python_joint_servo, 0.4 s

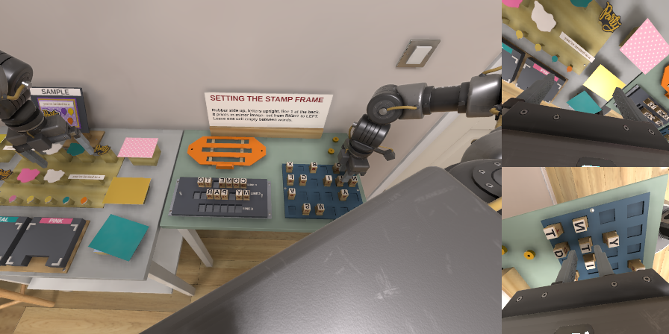R joints 65 78 -99 110 -60 -15 58, 333 -512 65, 0 0 -100, -87 50 0, 33. L joints 94 2 -133 30 -69 38 118, 701 236 205, 1 0 -100, -10 -100 0, 110. Torso joints 838. Base. Head -28 55. Camera 113 -35 716, 50 -27 -82, -47 -88 0
right.servo_j([1.139, 1.365, -1.722, 1.917, -1.053, -0.268, 1.014])
right.gripper.move(0.033)
left.servo_j([1.635, 0.038, -2.325, 0.517, -1.197, 0.670, 2.061])
left.gripper.move(0.110)
torso.move(0.838)
base.move(0.000, 0.000, 0.000)
head.move(-0.495, 0.968)

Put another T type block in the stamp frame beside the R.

right.servo_j([1.118, 1.354, -1.729, 1.898, -1.025, -0.275, 1.002])
left.servo_j([1.633, 0.035, -2.332, 0.512, -1.194, 0.677, 2.061])
